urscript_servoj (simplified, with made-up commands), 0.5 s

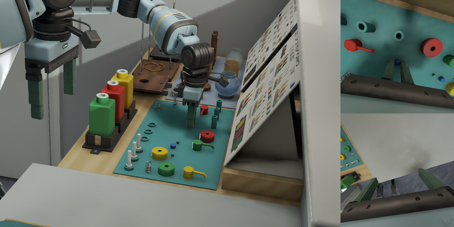R joints 139 53 -85 109 -70 107 -121, 443 -263 309, 0 0 -100, 0 -100 0, 110. L joints 118 47 -111 83 93 -71 41, 565 336 18, 0 0 -100, 10 -99 0, 18. Torso joints 405. Base. Camera 887 -1062 717, -24 87 -43, 95 30 6
right: servoj([2.4270, 0.9226, -1.4891, 1.8979, -1.2133, 1.8622, -2.1045])
right: rq_move(0)
left: servoj([2.0587, 0.8242, -1.9288, 1.4460, 1.6286, -1.2347, 0.7116])
left: rq_move(214)
set_torso([0.405])
set_base([0.000, 0.000, 0.0000])

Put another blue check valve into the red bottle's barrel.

right: servoj([2.4272, 0.9231, -1.4890, 1.8988, -1.2131, 1.8621, -2.1043])
left: servoj([2.0859, 0.8404, -1.9174, 1.4811, 1.6310, -1.2657, 0.7278])
left: rq_move(238)
